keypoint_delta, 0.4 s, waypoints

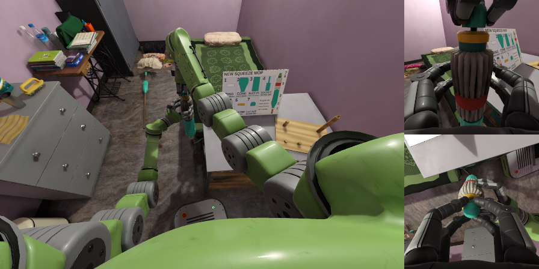R -91 523 575, 0 100 0, -17 0 -99, 6, tips 19 -12 145, 18 11 144, -18 8 143, -18 -9 144. L -94 617 572, 60 9 80, 80 1 -60, 65, tips 19 40 146, 18 -40 146, -18 -40 146, -18 41 146. Base. Camera 1600, 0 86 51, 100 0 0

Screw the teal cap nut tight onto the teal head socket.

R500502502515500480487500516t499509496i500487494m500491496r500512495 L499511498487503510511504491t500460486i500556475m500556475r500444475 B500500500
